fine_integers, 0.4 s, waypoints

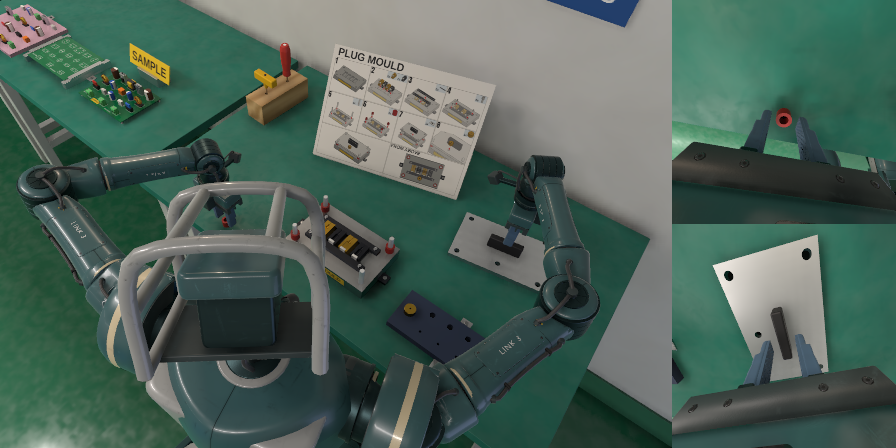R 592 -339 73, -1 -1 -100, 99 -11 -1, 32. L 408 321 29, 2 -1 -100, -29 -96 0, 36. Base. Camera -173 -188 944, 58 21 -79, 37 -93 2
59212,-33937,7254,23397,20921,-172,3164,40804,32102,2919,31004,-4633,384,3559,0,0,0

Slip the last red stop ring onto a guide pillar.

59203,-33947,7250,23399,20923,-170,3164,40803,32103,1919,31001,-4626,396,3559,1,-4,5
